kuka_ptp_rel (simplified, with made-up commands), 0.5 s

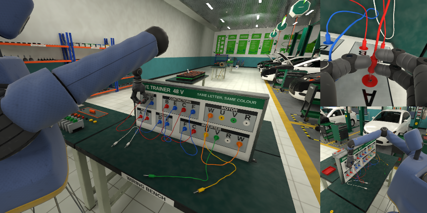R joints 114 -9 -105 83 -71 19 62, 717 330 259, 10 7 -99, -52 85 1, 5, tips 0 -15 159, 15 12 159, -15 12 161. Torso joints 718. Base. Camera 221 -688 642, 53 78 -34, 83 -56 1

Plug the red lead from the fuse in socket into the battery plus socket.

PTP_REL {A1 -0.31, A2 -1.94, A3 -1.27, A4 -5.22, A5 -0.12, A6 1.28, A7 -3.26}
GRIP(0.0)
SET_thumb({thumb_x 0.0, thumb_y 1.8, thumb_z -0.9})
SET_index({index_x 0.0, index_y -1.0, index_z -0.4})
SET_middle({middle_x 0.0, middle_y -1.9, middle_z -1.2})
